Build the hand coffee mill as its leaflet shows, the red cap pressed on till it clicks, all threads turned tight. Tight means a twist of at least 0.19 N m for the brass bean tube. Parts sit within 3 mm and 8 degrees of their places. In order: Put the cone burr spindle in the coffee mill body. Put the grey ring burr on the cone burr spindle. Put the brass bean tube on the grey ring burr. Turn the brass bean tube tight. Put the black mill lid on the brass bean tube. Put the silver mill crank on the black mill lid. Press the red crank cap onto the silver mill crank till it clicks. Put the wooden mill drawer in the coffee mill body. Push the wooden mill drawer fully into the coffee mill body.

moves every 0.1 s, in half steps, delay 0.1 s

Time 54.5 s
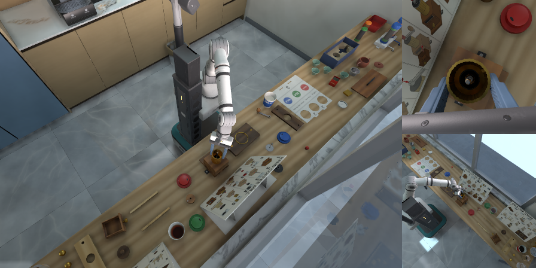C559 R522767377486590460406500534057e522688489

R500500500
R500498500500500500500
hold
R500500500502500499500
R500500500508502497500
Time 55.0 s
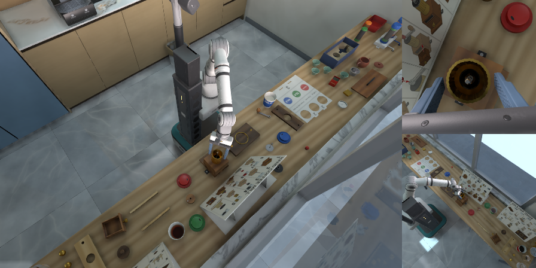C559 R522767377486591460406501534074e522688489

R499502498516504494500
R499500498523504492500
R499500498528506488500
R499500498531506489500
R500500500531506489500
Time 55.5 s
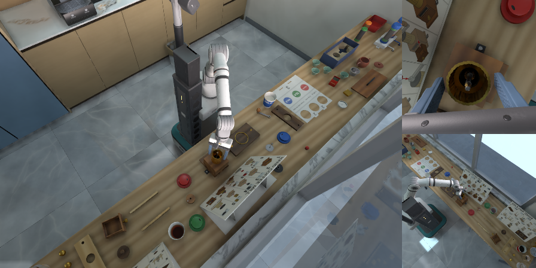C559 R522767377492598480407501538074e521693479

R501500502530506487500
R500498500524506489500
R500500500519504492500
R501500502511502495500
hold
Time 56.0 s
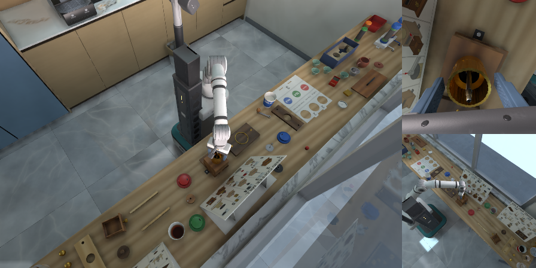C559 R522767377500600499409501541074e520700470

hold
hold
R500498500500500500460
R500498500500500500460
R500500500500500500460
R500500500500500500460
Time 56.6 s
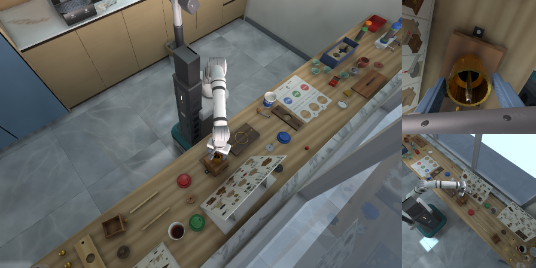C559 R522767377501600499409501542058e520700469

R500500500500500500490
R500500500500500500490
R500500500500500500490
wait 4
R500500500500546500500
R500500500500592500500
R500500500500616500500
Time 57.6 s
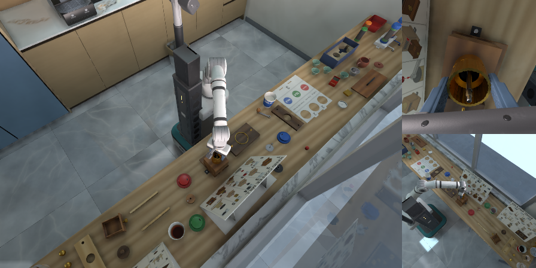C559 R522767377500600499433501574057e520700469

R498500501500616500500
R498500501500616500500
R498500501500618500500
R498500501500618500500
R498500501499618498500
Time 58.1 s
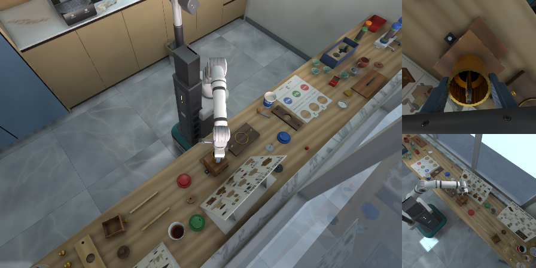C559 R522767377500600499529501596057e520701469

R498500501499618498500
R497500502499618498500
R498500504500618500500
R498500504500618500500
R499500503502618499500
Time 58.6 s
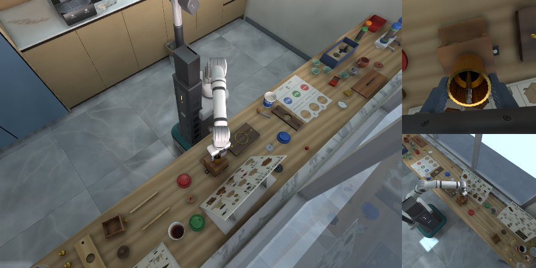C559 R522767377500600499597500524057e520701469

R499500503502616499500
R501500504499616498500
R501500504499618498500
R501500504501618497500
R501500504501618497500
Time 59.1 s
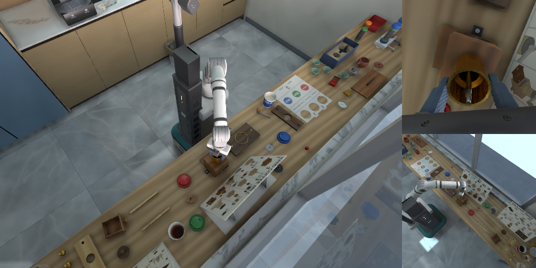C559 R522767377500600499578500437057e520701469

R502500503501618497500
R502500503499618498500
R502500503499616498500
R501500502499616498500
R503500501499618498500
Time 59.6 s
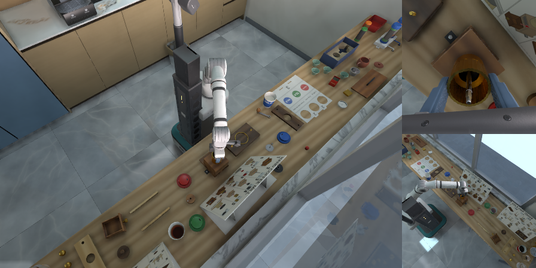C559 R522768377500600500486500401057e520701469

R503500501499618498500
R503500501497618499500
R503500501497610499500
R502500499497572499500
hold
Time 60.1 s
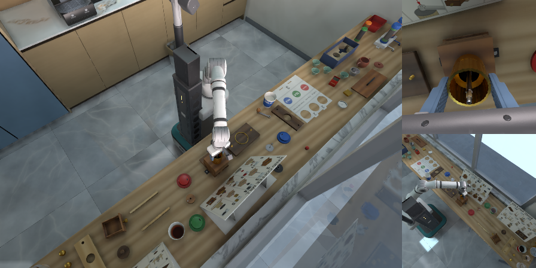C559 R522768377500600500413500451057e520701469

hold
hold
R502500499497500499511
hold
hold
R500498500500500500500
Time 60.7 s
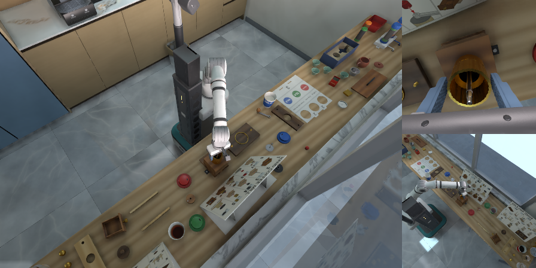C559 R522768377501600499412500453068e520701469

R498498501500476500500
R500500500500434500500
R500500500500402500500
R500500500500390500500
R500500500500388500500
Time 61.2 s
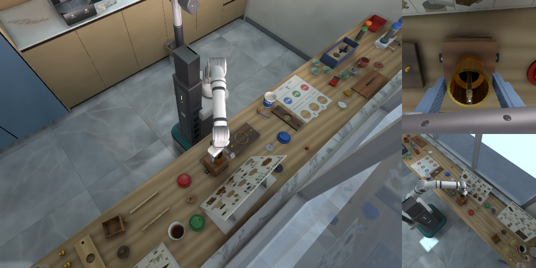C559 R522768377501600499453500412068e520701469

R500500500498388501500
R500500500498388501500
R501498502501388502500
R501498502501388502500
R500500500500388500500
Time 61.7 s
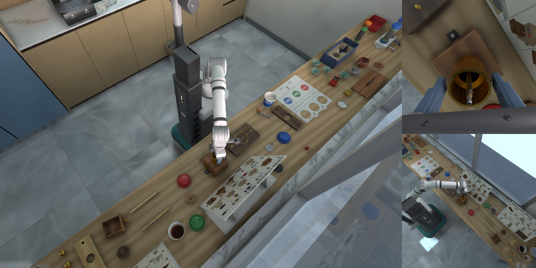C559 R522768377500600499547499412068e520701469

R500500500500388500500
R500500500500388500500
R500500500500388500500
R500500500500388500500
R500500500500388500500
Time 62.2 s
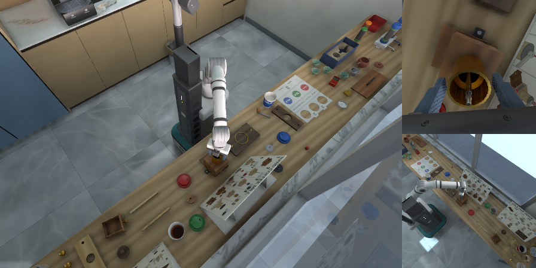C559 R522768377501600499600499490068e520701469

R501500502499388503500
R500498500498388501500
R500498500500388500500
R500500500500388500500
R500500500501388502500
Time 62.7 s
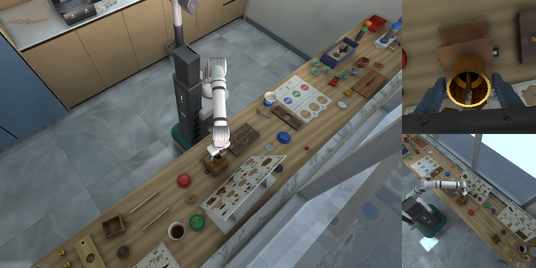C559 R522768377501600499570500571068e520701469

R501498502498388501500
R500500500500388500500
R500500500500388500500
R500500500501388502500
R500500500498412501500
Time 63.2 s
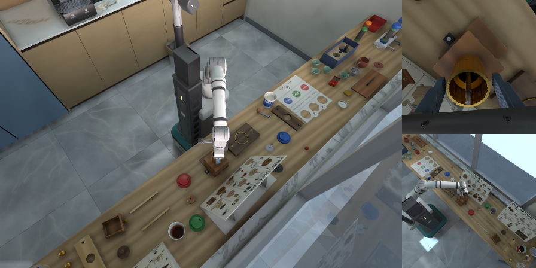C559 R522768377501600500480501598068e520701469

R501498502500454500500
R500500500500486500500
hold
R500500500500500500460
R500498500500500500460
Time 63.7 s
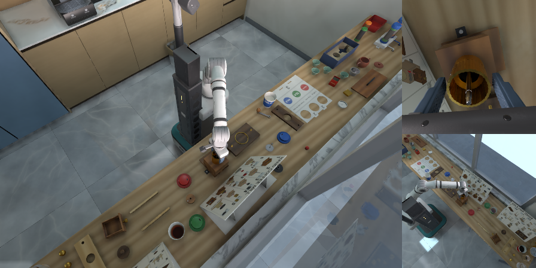C559 R522768377500600500451501587068e520701469

R500500500500500500460
hold
R501500502500502500460
R501500502500502500490
R501500502500500500490
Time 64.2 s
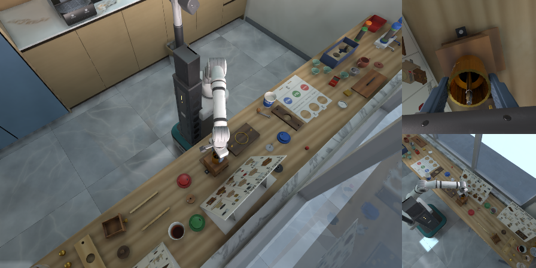C559 R522768377500600499451501587057e520701469

R501500502500500500490
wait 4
R501500502500544500500
R501500502500588500500
R501500502500610500500
R501500502500612500500
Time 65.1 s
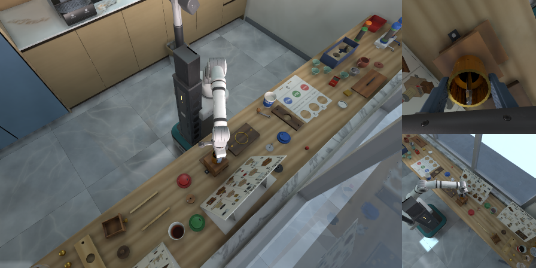C559 R522768377500600499497501600057e520701469

R501500502500612500500
R501500502499612498500
R501500502499612498500
R501500502500614500500
R501500502500614500500
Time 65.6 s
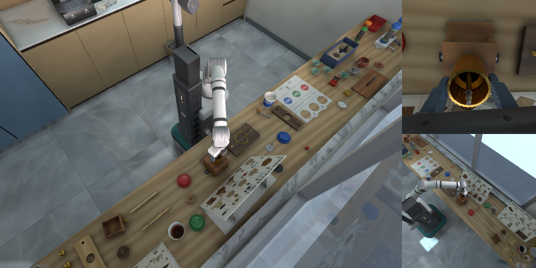C559 R522768377500600499582500558057e520701469

R501500502500612500500
R501500502500612500500
R501500502499612498500
R501500502499612498500
R501500502499612498500
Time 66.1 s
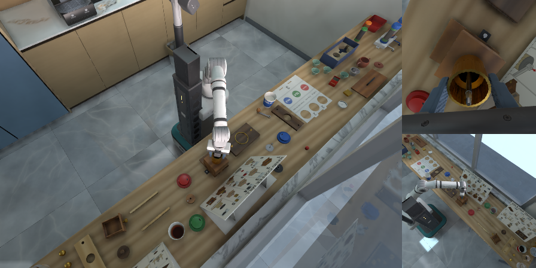C559 R522768377500600499589500455057e520701469

R501500502499612498500
R501500502499612498500
R501500502499612498500
R501500502499612498500
R501500502499612498500
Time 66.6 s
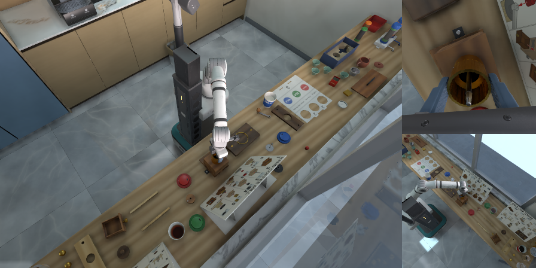C559 R522768377500600500521500402057e520701469

R501500502499612498500
R501500502499612498500
R501500502499612498500
R501500502497612499500
R501498502497606499500
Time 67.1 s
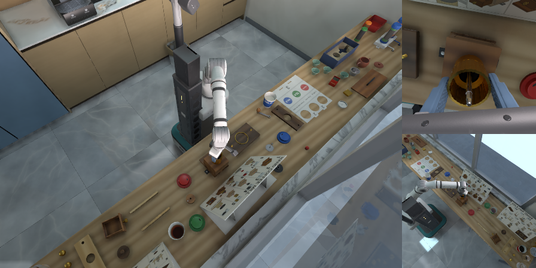C559 R522768377501600500424500435057e520701469

R501498502500570500500
R499498503500528500500
hold
hold
R499498503500500500511
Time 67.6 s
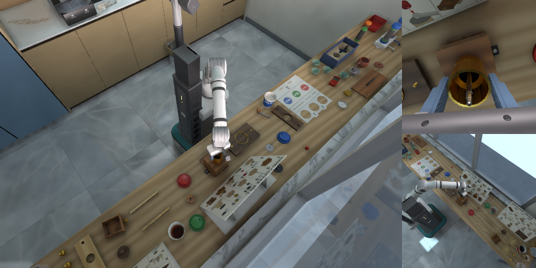C559 R522768377501600499412500453057e520701469

hold
hold
hold
R502500499500492500500
R500500500500456500500
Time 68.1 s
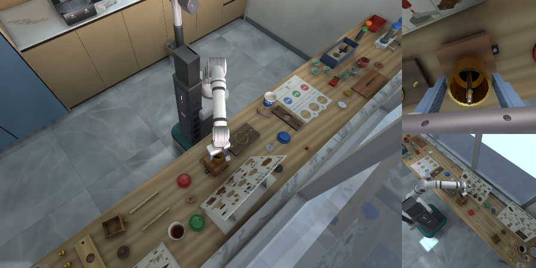C559 R522768377501600499413500451068e520701469

R500500500500416500500
R500500500500392500500
R500500500498388501500
R500500500498388501500
R500498500500388500500
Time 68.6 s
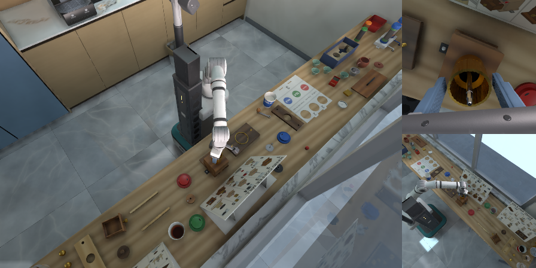C559 R522768377500600499480499402068e520700470

R500500500501388502500
R500500500501388502500
R501500502500388500500
R500500500500388500500
R500500500500388500500
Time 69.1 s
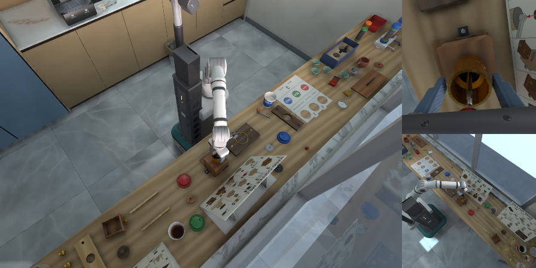C559 R522768377501600499571499429068e520700469

R500498500500388500500
R500500500500388500500
R500500500500388500500
R500500500501388502500
R500498500499388503500
